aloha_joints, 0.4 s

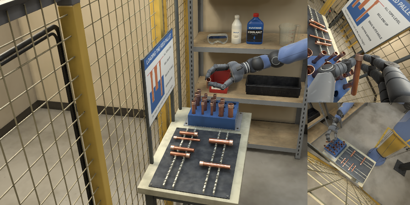R joints 58 75 -85 89 7 30 113, 874 -509 219, 70 69 -21, 56 -34 75, 14, tips 0 -18 176, 15 20 178, -15 16 177. Torso joints 835. Base. Camera 140 1022 976, 52 -72 -46, -83 -55 -7
[1.016, 1.311, -1.486, 1.548, 0.130, 0.523, 1.975, 0.09, 0.000, -0.018, 0.176, 0.015, 0.020, 0.178, -0.015, 0.016, 0.177, 0.835, 0.000, 0.000, 0.000]

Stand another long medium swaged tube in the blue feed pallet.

[0.824, 1.189, -1.310, 1.273, 0.372, 0.816, 2.706, 0.00, 0.000, 0.001, 0.167, 0.015, 0.005, 0.172, -0.015, 0.000, 0.171, 0.834, 0.000, 0.000, 0.000]
